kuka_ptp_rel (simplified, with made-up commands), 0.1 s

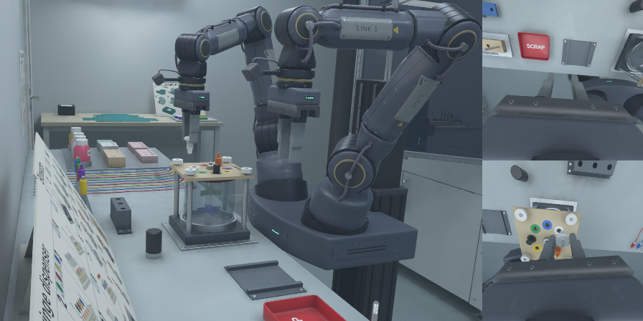R joints -42 17 -10 100 -15 75 27, 374 -67 248, 0 0 -100, 17 -99 0, 28. L joints -43 -15 -40 105 -29 88 5, 309 341 280, 0 0 -100, 0 -100 0, 34. Torso joints 526. Base. Camera 722 1091 432, -38 -90 -19, -92 38 5

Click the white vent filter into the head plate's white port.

R: PTP_REL {A1 -0.01, A2 0.20, A3 0.06, A4 0.90, A5 -0.05, A6 -1.05, A7 0.34}
R: GRIP(0.0)
